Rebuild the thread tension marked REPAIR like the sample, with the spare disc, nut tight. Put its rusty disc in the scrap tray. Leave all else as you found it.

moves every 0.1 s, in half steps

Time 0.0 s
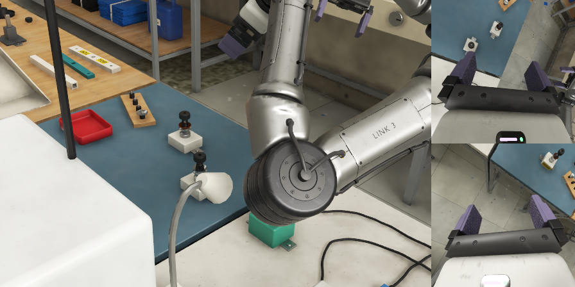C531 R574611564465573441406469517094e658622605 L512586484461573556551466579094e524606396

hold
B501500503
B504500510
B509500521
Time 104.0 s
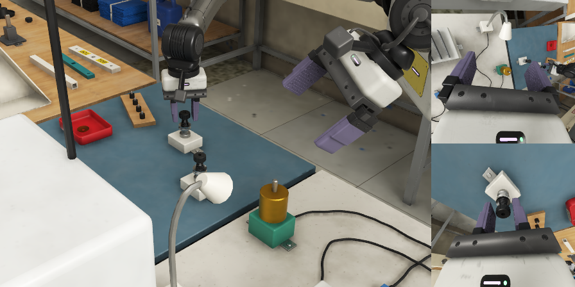C531 R484654528500600500402500483035e518585599 L530586407432573504469466589094e606606362

R499500501500408500500
R500500500500384500500e500500500
R501500499500382500500
R499498499500382500500
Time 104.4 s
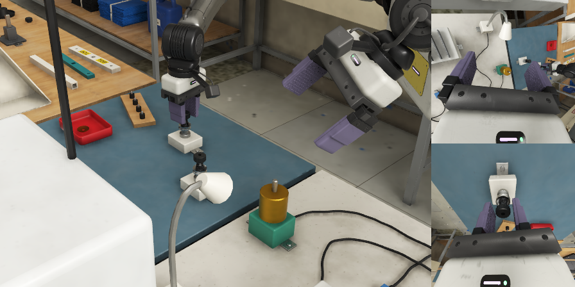C531 R484654528500600500436500423035e518585599 L530586407432573504469466589094e606606362

R500500500500382500500e500500500
R500500500500382500500
R500500500500382500500
R500500500500382500500e500500500
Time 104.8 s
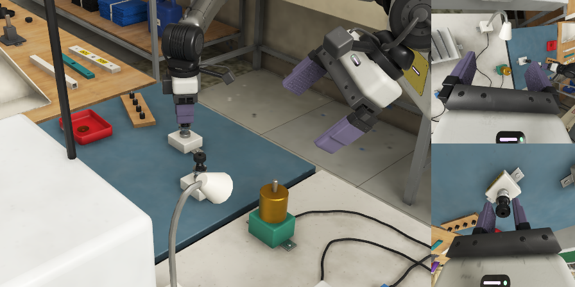C531 R484654528500600500523500403035e518586599 L530586407432573504469466589094e606606362

R500500500500382500500
R500500500500382500500
R500500500500382500500
R500500500501382501500e498500496
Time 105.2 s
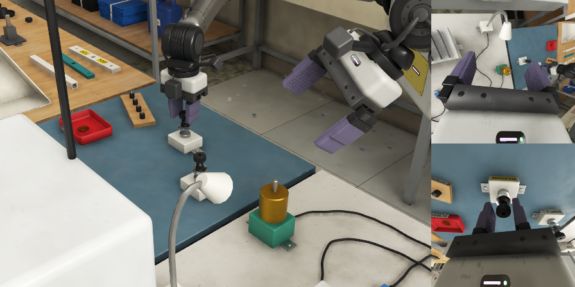C531 R484654528500600500582500443035e518587600 L530586407432573504469466589094e606606362

R500500500501380501500
R500500500500380500500
R500502500501382499500e501502499
R500500500501382499500
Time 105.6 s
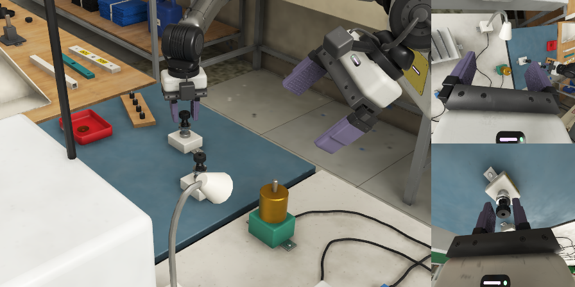C531 R484654528500600500595500532035e518587600 L530586407432573504469466589094e606606362

R500498500500382500500e498498496
R500500500500382500500
R500500500500382500500e500496497
R500500500500382500500
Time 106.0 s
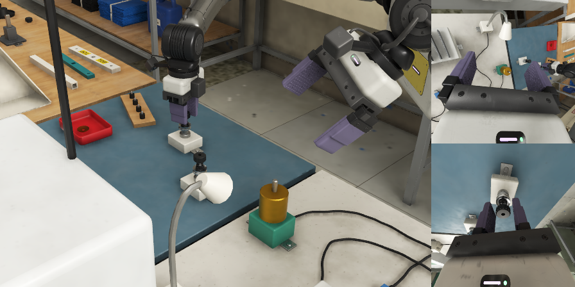C531 R484654528500600500540500592035e518587599 L530586407432573504469466589094e606606362

R500498500500382500500
R500500500500382500500e500504503
R500500500500382500500
R500500500500382500500e499498501
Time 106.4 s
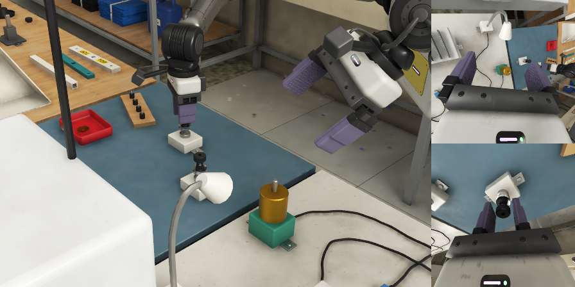C531 R484654528500600500459500591035e518587599 L530586407432573504469466589094e606606362

R500500500500390500500
R500500500500428500500
R500500500500470500500
hold
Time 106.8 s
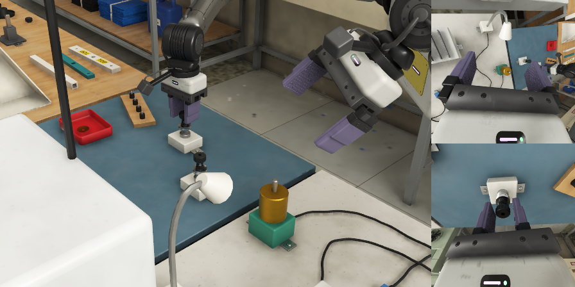C531 R484654528500600500425500566035e518587600 L530586407432573504469466589094e606606362

R500500500500500500486
hold
hold
hold
hold
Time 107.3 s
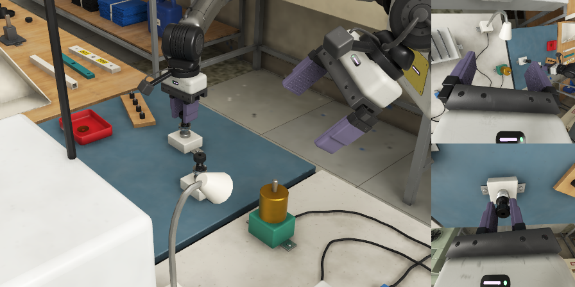C531 R484654528500600500425500566025e518587600 L530586407432573504469466589094e606606362

hold
R500500500500508500500
R500500500500546500500e497496500
R500500500500588500500
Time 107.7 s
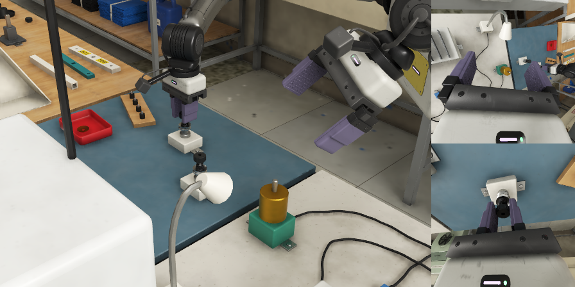C531 R484654528500600500440500580025e518587600 L530586407432573504469466589094e606606362

R500500500500612500500e497498500
R500500500500618500500
R500500500500618500500e497498500
R500500500500618500500
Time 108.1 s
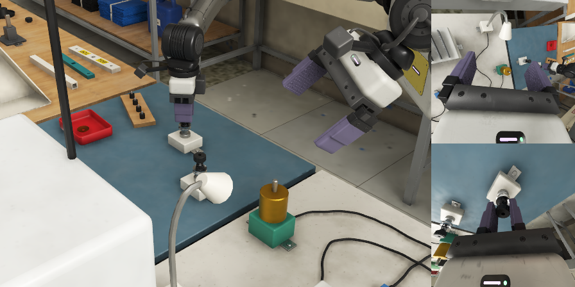C531 R484654528500600500518500598025e518587599 L530586407432573504469466589094e606606362

R500500500500618500500e499496499
R500500500499618501500
R500500500499618501500e501492499
R500500500500620500500
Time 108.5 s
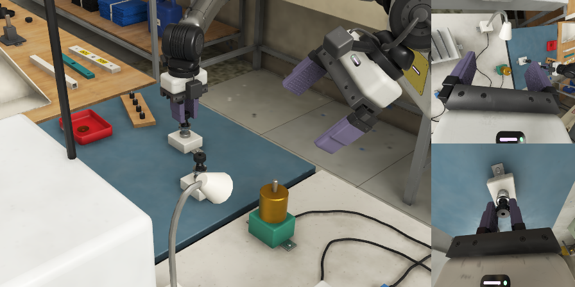C531 R484654528500600500585500553025e518586599 L530587407432573504469466589094e606606362

R499500499500618500500
R499500499500618500500
R499500499500618500500e500500500
R499500499500618500500
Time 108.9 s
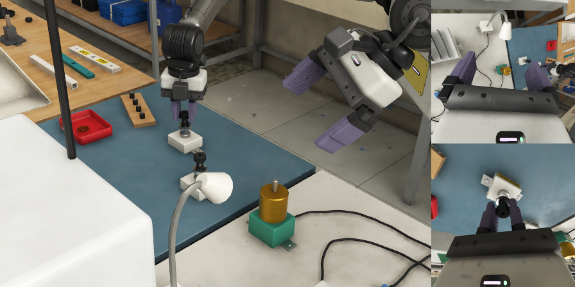C531 R484654529500600500599500483025e518587599 L530586407432573504469466589094e606606362

R499500499500618500500e500492497
R499500499500618500500
R499500499499618501500
R499500499499618501500e500498500
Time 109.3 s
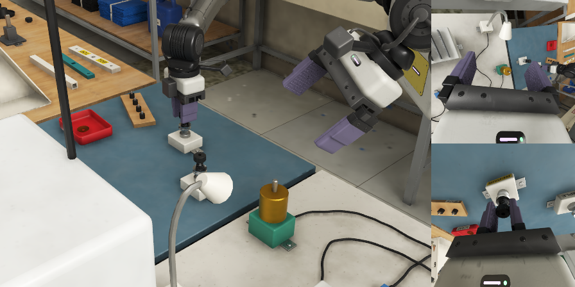C531 R484654528500600500545500411025e518586599 L530586407432573504469466589094e606606362

R499500499500618500500
R499500499500618500500
R497500500500618500500e500500500
R497500500500618500500
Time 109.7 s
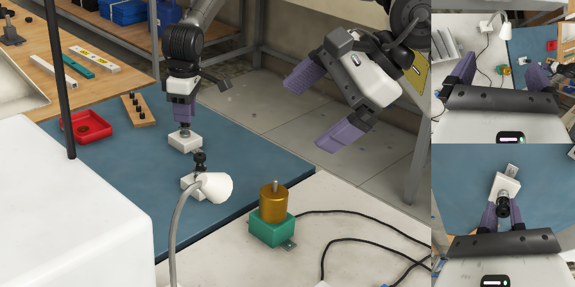C531 R484654528500600500465500406025e518586599 L530586407432573504469466589094e606606362

R497500500500618500500e501492501
R497500500500620500500
R497500500501618501500
R497500500501612501510
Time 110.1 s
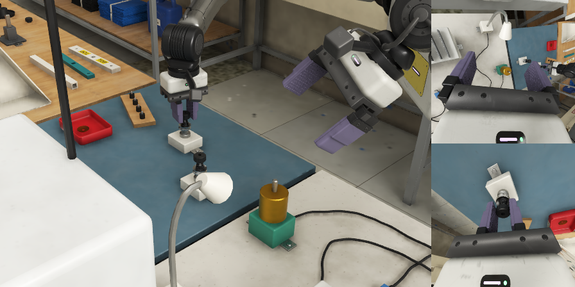C531 R484654528500600500407500463025e518585599 L530586407432573504469466589094e606606362

R499500501499572501500
R499500501499530501500e500492500
hold
hold
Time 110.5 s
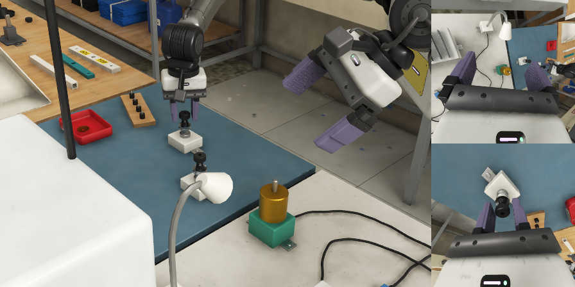C531 R483654529500600500401500485035e518585599 L530586407432573504469466589094e606606362

hold
R500500500500454500500
R500500500500408500500
R500500500501384499500
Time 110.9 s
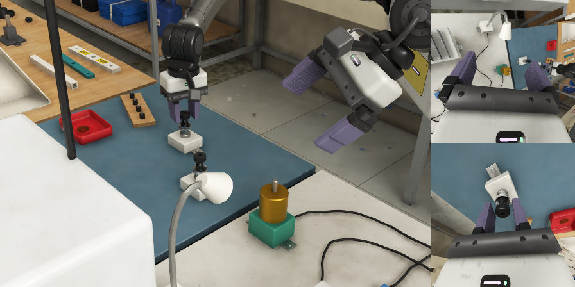C531 R484654529500600500415500447035e518585599 L530586407432573504469466589094e606606362

R501500499501382499500e498502496
R501502499500380500500
R500502500500382500500e500500500
R499502501500382500500
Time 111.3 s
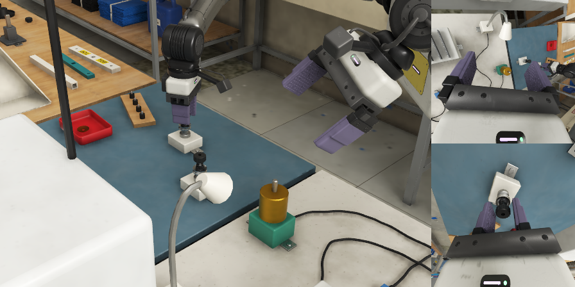C531 R484654528500600500482500402035e518586599 L530586407432573504469466589094e606606363

R500498500500382500500e501496501
R500500500500382500500
R500498500500382500500
R500500500500382500500e500502500
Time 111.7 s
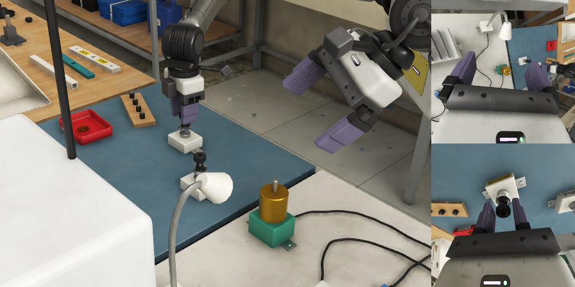C531 R484654528500600500561500420035e518587599 L530586407432573504469466589094e606606362

R500500500500382500500
R500500500500382500500e498498496
R500500500500382500500
R500500500501382501500
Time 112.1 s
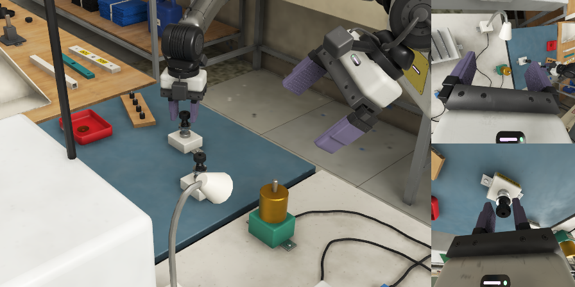C531 R484654528500600500600500491035e518586599 L530586407432573504469466589094e606606363

R500502500501382501500e497502500
R500500500500382500500
R500498500500382500500e497498500
R500500500500382500500
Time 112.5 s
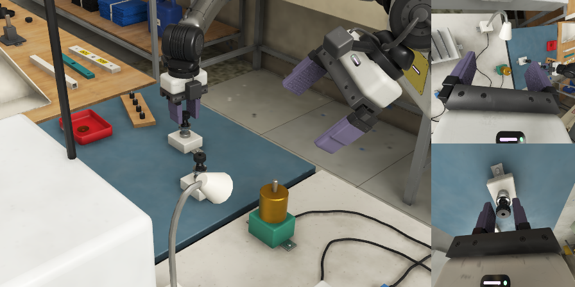C531 R484654528500600500580500559035e518587600 L530586407432573504469466589094e606606363

R501500499500380500500
R500500500501382499500e499500499
R500500500500382500500
R500500500500382500500e499496499
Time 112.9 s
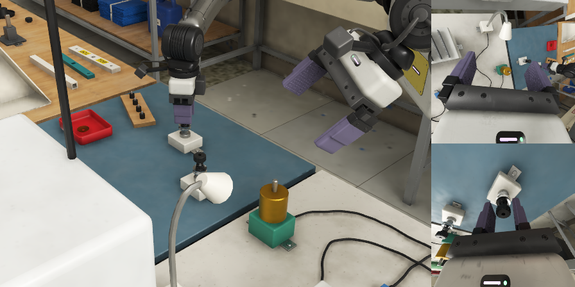C531 R484654528500600500500500600035e518587599 L530586407432573504469466589094e606606362

R500500500500382500500
R500500500500382500500
R500500500500390500500e499500501
R500500500500428500500
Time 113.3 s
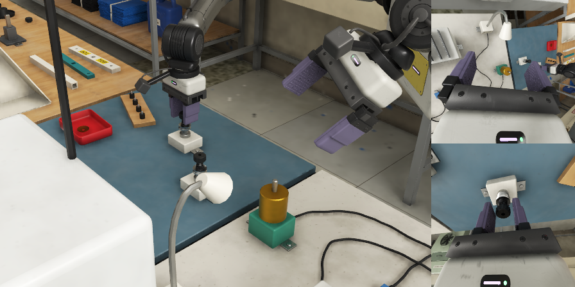C531 R484654528500600500435500576035e518587600 L530586407432573504469466589094e606606363

R500500500500470500500
hold
R500500500500500500465
hold
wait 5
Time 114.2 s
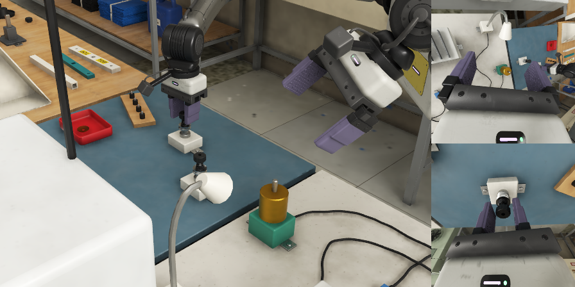C531 R484654528500600500425500566035e518587599 L530586407432573504469466589094e606606362

hold
hold
hold
hold
hold
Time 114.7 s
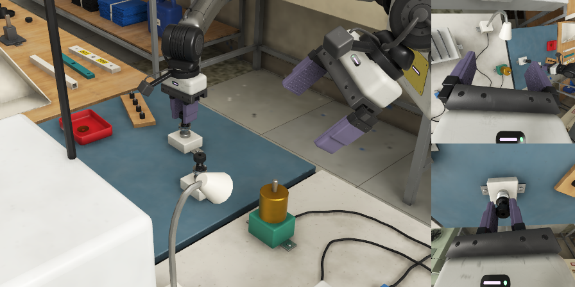C531 R484654528500600500425500566025e518587599 L530586407432573504469466589094e606606362

R500500500500546500500
R500500500500594500500e499498501
R500500500500618500500
R500500500500618500500
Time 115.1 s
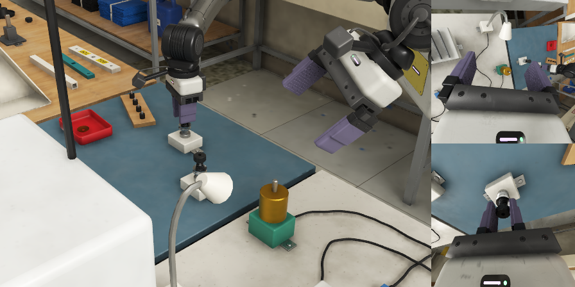C531 R484654528500600500468500595025e518587599 L530586407432573504469466589094e606606362

R500500500500618500500e497498500
R500500500500618500500
R500500500500618500500
R500500500500618500500e497498500
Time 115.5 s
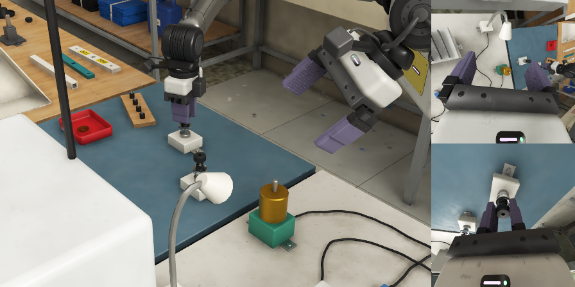C531 R484654528500600500548500588025e518587600 L530586407432573504469466589094e606606362

R500500500500618500500
R500500500500618500500e499496499
R500500500500618500500
R499500499500618500500e499498499
